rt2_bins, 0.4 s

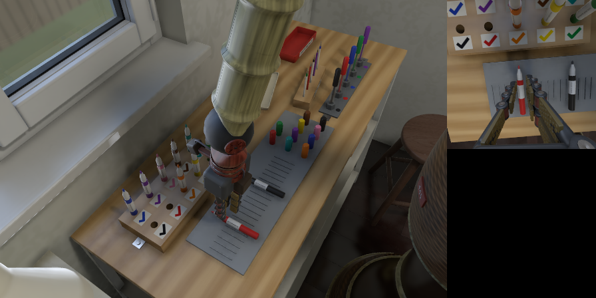R 595 70 60, 9 -5 -100, -39 -92 1, 19. Camera 463 476 755, 19 -63 -76, -97 -23 -6

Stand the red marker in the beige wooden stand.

0 125 129 125 135 145 135 217
